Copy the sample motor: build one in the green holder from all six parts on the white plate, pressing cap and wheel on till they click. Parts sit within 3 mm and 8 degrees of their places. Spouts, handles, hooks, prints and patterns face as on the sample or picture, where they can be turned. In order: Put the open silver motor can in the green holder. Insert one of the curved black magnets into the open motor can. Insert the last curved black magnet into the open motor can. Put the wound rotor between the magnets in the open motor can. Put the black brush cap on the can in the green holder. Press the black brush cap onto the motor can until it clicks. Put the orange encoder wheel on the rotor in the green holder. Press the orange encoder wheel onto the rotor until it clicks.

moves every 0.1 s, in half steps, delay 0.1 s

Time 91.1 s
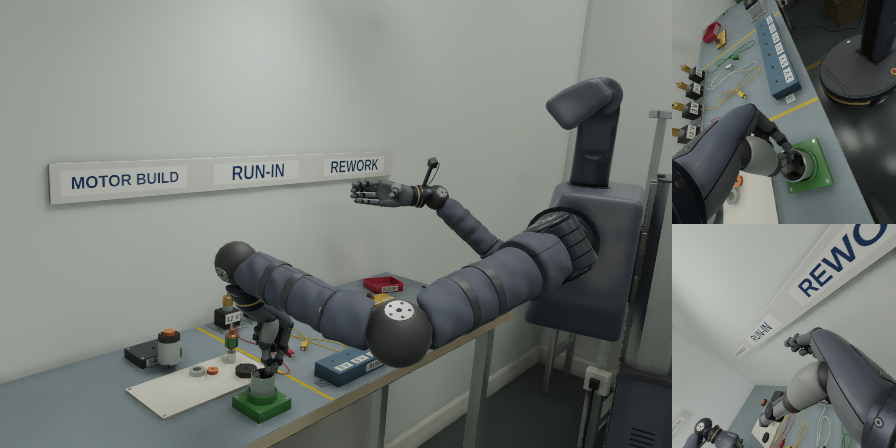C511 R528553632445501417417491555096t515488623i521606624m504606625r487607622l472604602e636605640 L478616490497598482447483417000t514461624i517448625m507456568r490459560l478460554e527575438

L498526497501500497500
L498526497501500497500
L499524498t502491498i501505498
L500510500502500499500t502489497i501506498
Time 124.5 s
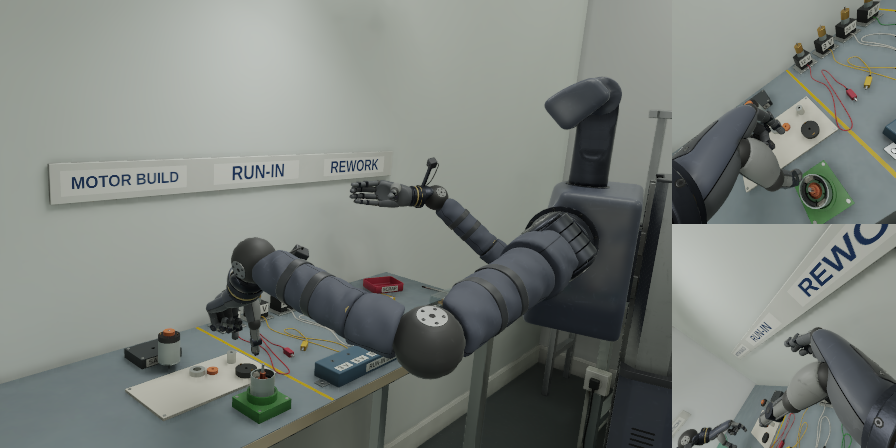C511 R528554632445501417417491555096t515488623i521606624m504606625r487607622l472604602e636605640 L462607498515598514567501426036t515488624i515417625m506456574r490460566l479461559e534573428

L459544534510482489500t500499500i500503500
L467544527509484492500t500495500i500508500m500500498r500500498l500500498
L477538521506486494500t500499500i500502500m501500500r501500500l501500500
L489522509503492498500t500502500i500499500m500500501l500500501
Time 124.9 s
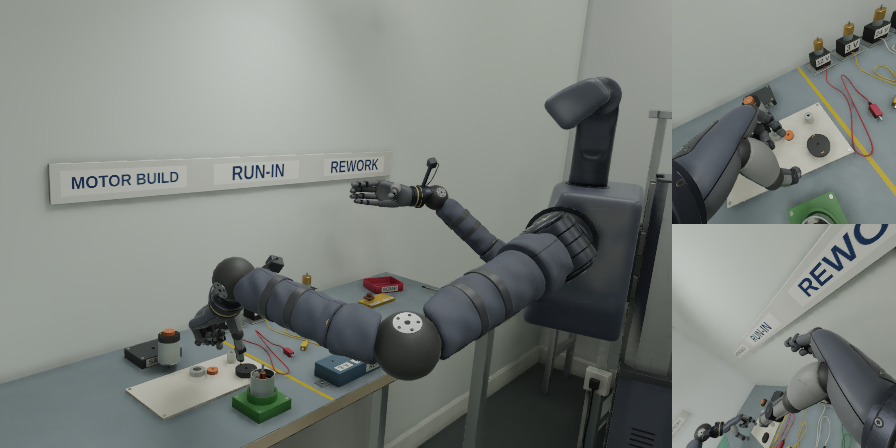C511 R528554632445501417417491555096t515488623i521606624m504606625r487607622l472604602e636605640 L454617504520595522575500434030t515484624i515422625m506456573r490460565l479461558e530578436

Lr500500501l500500501
hold
hold
L511510514
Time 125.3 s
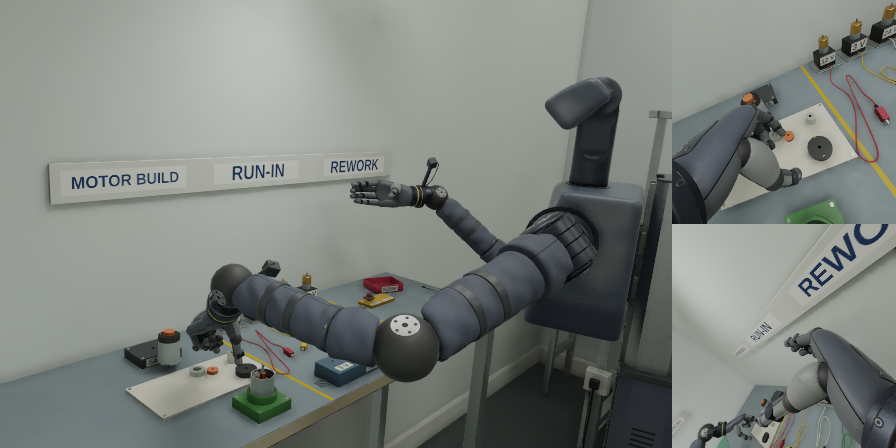C511 R528553632445501417417491555096t515488623i521606624m504606625r487607622l472604602e636605640 L454617504520595523576500435035t515488624i515419625m506456575r490460566l479461560e530578436

L525520530
L534532541502500499500
L534538541
L526540529
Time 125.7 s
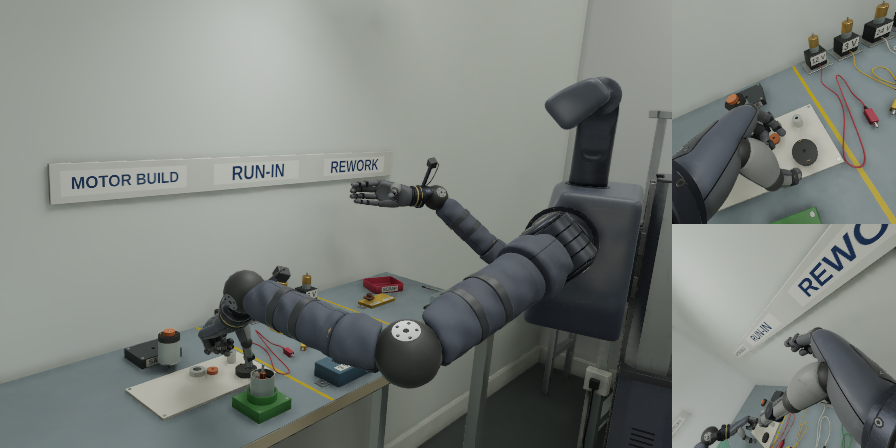C511 R528553632445501417417491555096t515488623i521606624m504606625r487607622l472604602e636605640 L460624512520595524576501435035t515488624i515419625m506456575r490460566l479461560e531582436

L513534513t500495500i500504500
L503520505t500493500i500507500
L501508502i500505500m500500499r500500499
L500502500t500498500r500500501
